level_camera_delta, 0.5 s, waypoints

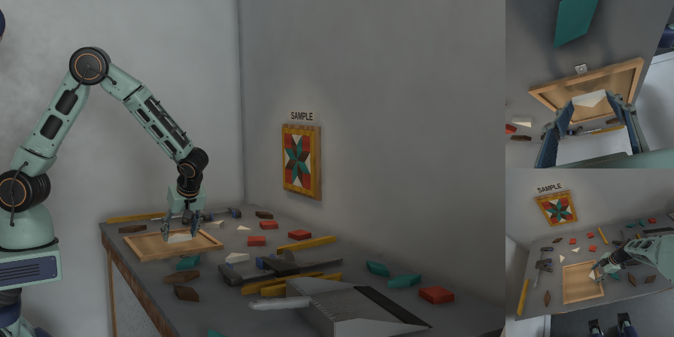R -231 407 1531, -24 81 54, -91 1 -41, 75. Base. Camera 472, 0 14 99, 100 3 0

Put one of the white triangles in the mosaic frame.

R500509500499500501492 B500500500
